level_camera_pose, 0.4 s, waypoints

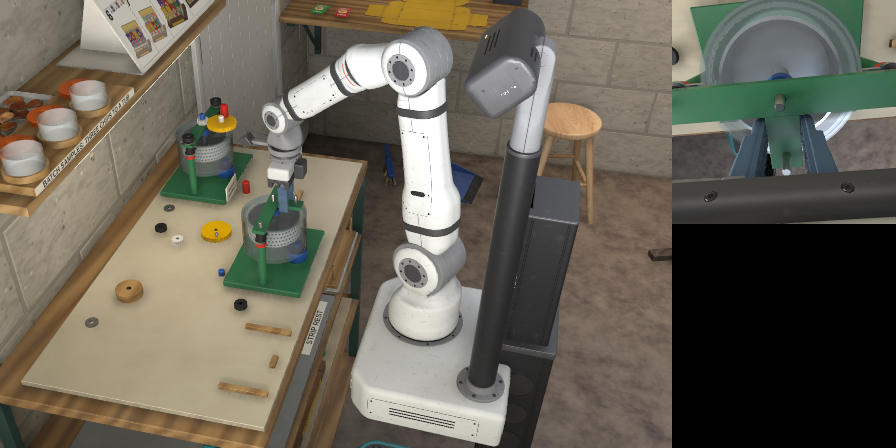R -99 979 1390, 0 100 1, 22 -1 97, 27. Base. Camera 1166, 1 60 80, 100 -1 0
R475745598500600501522499597027 B500500500

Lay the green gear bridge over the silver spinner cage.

R475746598500600501522499597017
